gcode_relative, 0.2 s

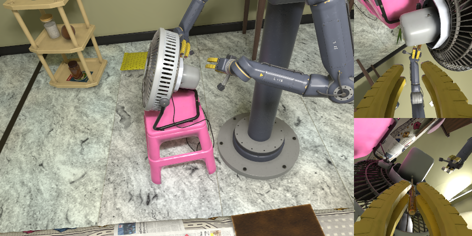R 458 -167 667, 0 100 -1, -71 1 70, 9. L 311 79 785, 44 -77 -47, 82 13 55, 35. Camera 424 1111 1589, 6 -67 -74, -100 2 -10

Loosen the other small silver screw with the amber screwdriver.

T1 G91 G1 X0.3 Y0.0 Z0.4 A0.0 B0.0 C0.0 S0.5
T2 G91 G1 X0.0 Y0.0 Z0.0 A0.0 B0.0 C0.0 S33.9
